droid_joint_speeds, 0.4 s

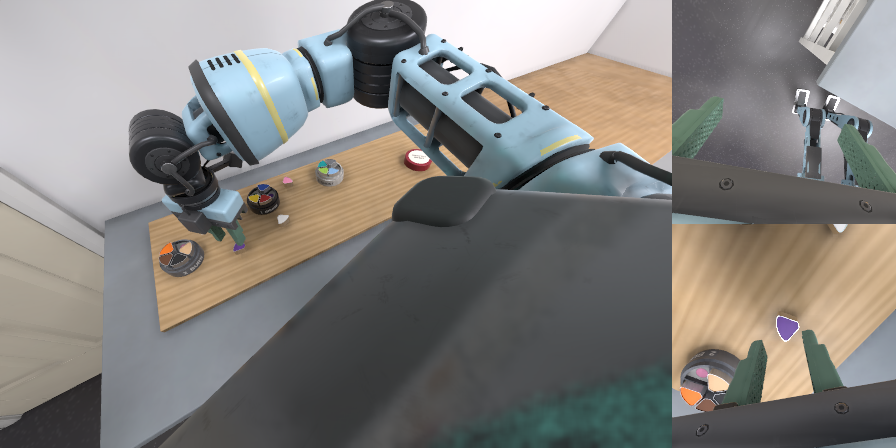R joints 130 23 -104 98 -83 78 -48, 504 -77 869, 0 0 -100, -86 -51 0, 35. L joints 7 114 39 132 115 -85 53, 360 317 999, -1 0 -100, 0 -100 0, 110. Torso joints 360. Base. Head -46 54. Camera 181 -53 1251, 41 -42 -81, -72 -70 0

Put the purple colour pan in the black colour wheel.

[0.00, 0.03, 0.00, 0.03, 0.00, 0.00, -0.05, 0.68, 0.00, 0.01, 0.00, 0.00, 0.00, 0.00, 0.00, 0.00, 0.000, 0.000, 0.000, 0.000, 0.00, 0.00]
